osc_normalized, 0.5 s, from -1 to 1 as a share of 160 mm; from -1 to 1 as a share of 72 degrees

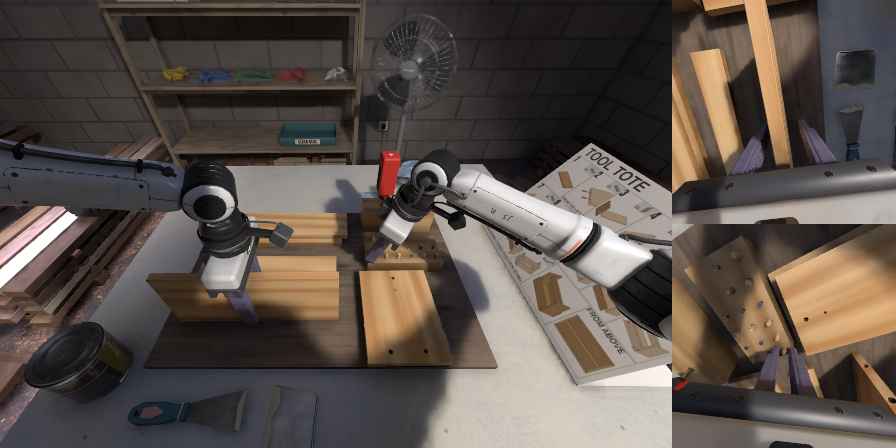R 548 -90 64, 15 27 -95, -87 50 0, 18. L 413 159 81, -1 0 -100, -100 -1 1, 55. Base. Head 0 43. Camera 153 0 528, 73 0 -68, 0 -100 0

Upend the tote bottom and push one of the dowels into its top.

[-0.001, 0.000, 0.000, -0.001, -0.007, 0.000, 1.00, 0.003, 0.000, -0.052, 0.002, -0.001, 0.000, 1.00, 0.000, 0.000, 0.000, 0.000, 0.000]
